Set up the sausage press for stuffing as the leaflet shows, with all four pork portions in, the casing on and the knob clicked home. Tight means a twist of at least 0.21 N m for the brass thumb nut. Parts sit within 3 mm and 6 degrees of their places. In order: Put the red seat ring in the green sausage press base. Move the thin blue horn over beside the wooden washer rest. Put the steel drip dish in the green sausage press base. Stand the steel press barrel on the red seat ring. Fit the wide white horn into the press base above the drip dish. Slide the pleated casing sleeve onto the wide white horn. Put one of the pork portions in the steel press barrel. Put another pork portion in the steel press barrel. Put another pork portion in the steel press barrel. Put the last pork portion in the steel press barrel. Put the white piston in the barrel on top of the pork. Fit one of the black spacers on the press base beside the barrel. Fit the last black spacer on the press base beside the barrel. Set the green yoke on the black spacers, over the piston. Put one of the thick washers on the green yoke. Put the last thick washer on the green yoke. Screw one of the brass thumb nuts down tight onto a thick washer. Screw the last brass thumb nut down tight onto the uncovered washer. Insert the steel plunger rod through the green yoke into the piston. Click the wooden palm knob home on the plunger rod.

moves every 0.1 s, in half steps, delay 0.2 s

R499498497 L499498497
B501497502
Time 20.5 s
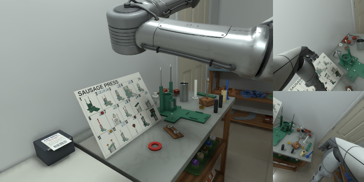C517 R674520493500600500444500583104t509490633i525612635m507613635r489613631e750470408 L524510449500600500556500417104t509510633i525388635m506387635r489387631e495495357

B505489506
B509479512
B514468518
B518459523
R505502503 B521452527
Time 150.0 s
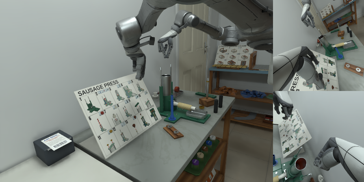C517 R541530510500600500400500506000t517542635i519554635m507547577r489544568e648510529 L502545436500600500478500402020t516475622i517424623m507453580r489457571e527471334

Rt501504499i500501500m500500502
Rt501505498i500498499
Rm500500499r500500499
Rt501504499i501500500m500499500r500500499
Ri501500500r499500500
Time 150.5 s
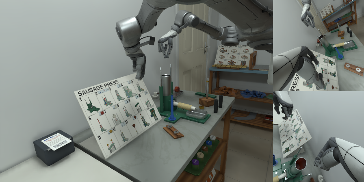C517 R541530510500600500400500506000t517541635i518554635m507547577r489544568e648510529 L502545436500600500478500402020t516475622i517424623m507453580r489457571e527471334

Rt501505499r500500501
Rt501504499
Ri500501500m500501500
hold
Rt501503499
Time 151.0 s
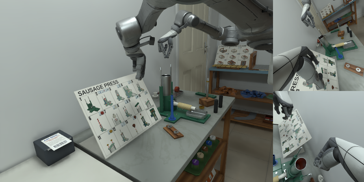C517 R541530510500600500400500506000t517541635i519553635m507546577r489544568e648510529 L502545436500600500478500402020t516475622i517424623m507453580r489457571e527471334

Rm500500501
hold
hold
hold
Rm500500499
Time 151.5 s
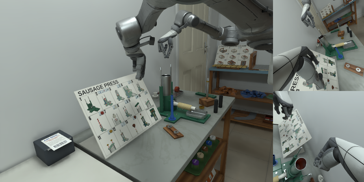C517 R541530510500600500400500506000t517541635i519553635m507547577r489544569e648510529 L502545436500600500478500402020t516475622i517424623m507453580r489457571e527471334

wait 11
Rt501503498
hold
Rr500500499
R503498502t501504499m500500499
R503498517503500499500t499494501i499512503m500500501r500500501
R505500532506500499500t496478501i497530504m500500502r500500502
R505506549507500500500t495469500i497537502m500500504r500500503
R506514567510500500500i498529499
R506532577513500499500i499516497
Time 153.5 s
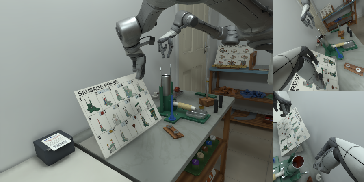C517 R541530515501600502400501506014t515528635i518569638m507547578r489544569e648509529 L502545436500600500478500402020t516475622i517424623m507453580r489457571e527471334

R506550577514500500500t500496499
R506566569514500500500i500502499
R505576564516502501500t500501500
R504580558516502501500
R505582557514500500500
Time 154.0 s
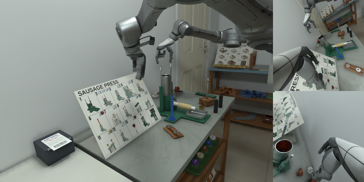C517 R542543535502599514400501506044t512509634i516592636m507547580r489544571e652513531 L502545436500600500478500402020t516475622i517424623m507453580r489457571e527471334

R505582557514500500500
R505584557514500500500t500501500i500499500
R505584557513500502500
R505584557513500502500e496534488
R505582557514500500500e491530484
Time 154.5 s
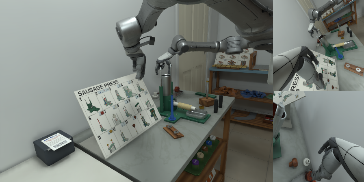C517 R542566552503596526400501507043t512510634i516591636m507547580r489544571e654524530 L502545436500600500478500402020t516475622i517424623m507453580r489457571e527471334

R503580555516500501500e485534480
R504578551514500500500e481532475
R506572548513500502500
R505564539511500502500
R505554532506500502500
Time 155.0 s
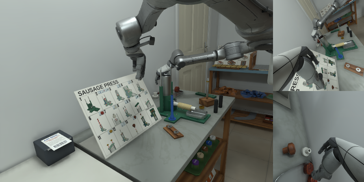C517 R543588568503593538400501507042t512511634i516591636m507547580r489544571e652532525 L502544436500600500478500402020t516475622i517424623m507453580r489457571e527471334

R503540521504500501500
R503530514
R504518508
R502510504502500501500
R503506502
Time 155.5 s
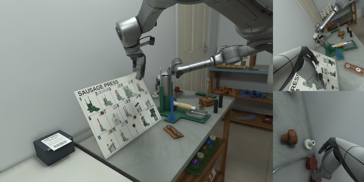C517 R543600575503591542400500507042t512511634i516591636m507547580r489544571e647537520 L502545436500600500478500402020t516475622i517424623m507453580r489457571e527471334

hold
hold
R504498498
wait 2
R504498498
R506506502
R508516506
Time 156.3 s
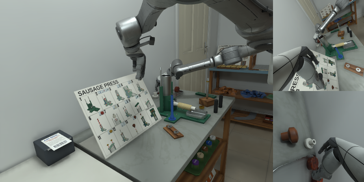C517 R543602576503591542400500507042t512511634i516591636m507547580r489544571e645538518 L502545436500600500478500402020t516475622i517424623m507453580r489457571e527471334

R507520507
R504518508
R504512505
R504506501
hold
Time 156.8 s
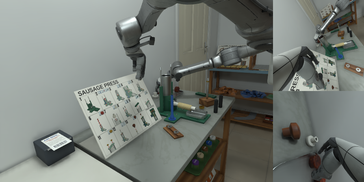C517 R544606578503591542400500507042t512511634i516591636m507547580r489544571e643539515 L502545436500600500478500402020t516475622i517424623m507453580r489457571e527471334

R506498499
hold
hold
hold
hold
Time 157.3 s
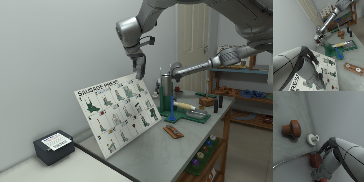C517 R544608579503591542400500507042t512511634i516591636m507547580r489544571e641539514 L502545436500600500478500402020t516475622i517424623m507453580r489457571e527471334

hold
R506496495
hold
R505496496
hold
hold
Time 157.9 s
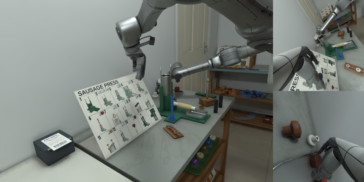C517 R544608578503591542400500507042t512511634i516591636m507547580r489544571e642539514 L502545436500600500478500402020t516475622i517424623m507453580r489457571e527471334

Rt500501500i500498500
Rt501503500i500496500
hold
Ri500496499
Rt501503500i500495499
Ri500495500
Ri500495500
Rt501502500i500496500
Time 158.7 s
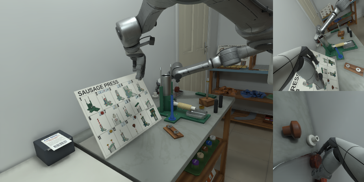C517 R544608578503591542400500507036t513514634i516585635m507547580r489544571e641539514 L502545436500600500478500402020t516475622i517424623m507453580r489457571e527471334

Rt501502500i500495500
Rt501503500i500496500
Rt500499500i500501500
Rt500504500i500496499m500500499
Rt501510499i501491498m500500497r500500497
Rt501515498i502486497m500500496
R505488496t501514498r500500497
R505472496t500514498i501486498m500500497r500500497
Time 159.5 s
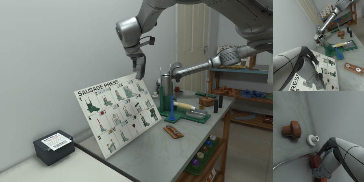C517 R544608578503591542400500507029t513517634i516578635m507547579r489544570e641539514 L502545436500600500478500402020t516475622i517424623m507453580r489457571e527471334

R506458495t501514498m500500497r500500497
R504446491500502500500t501514498m500500497r500500497
R502436482500506500500t500514498m500500497r500501497
R500426471499508502500t501514498m500500497r500501497
R500418461499510502500t501514498m500500497r500501497e516472526
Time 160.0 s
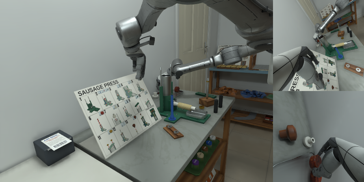C517 R544600577503591542400500507027t513519634i516577635m507547574r489544565e646537519 L502545436500600500478500402020t516475622i517424623m507453580r489457571e527471334

R500410454500514500500t501514498m500500497
R499404451500516500500t501514498m500501497r500501498
R498404450498516499500t501514498
R496404449498516499500t500513498r500501499
R497402447501516498500t500513498
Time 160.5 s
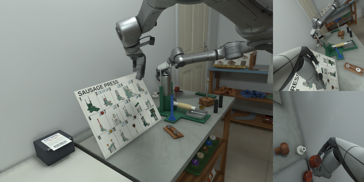C517 R543578567507591542402499518027t513519634i516577635m507548569r489545561e652531526 L502545436500600500478500402020t516475622i517424623m507453580r489457571e527471334

R497402447501516498500t500513498
R497404447498516499500t500513498e468448493
R497404447498516499500t500513498e463444490
R497404445499516497500t500513498e464448483
R495412436499516497500t500513498e456454475
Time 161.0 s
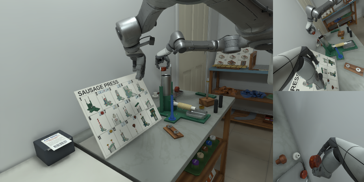C517 R542552554513591540406499533027t513519634i516577635m507548568r489546560e648520527 L502545436500600500478500402020t516475622i517424623m507453580r489457571e527471334

R496424425500518500500t500513498e456458472
R495440412500520500500t500513498e451466465
R494458402499520497500t500513498e452462460
R493480396499518497500t500513498e457446464
R493498396500516500500t500513498e460436466 Le496500507
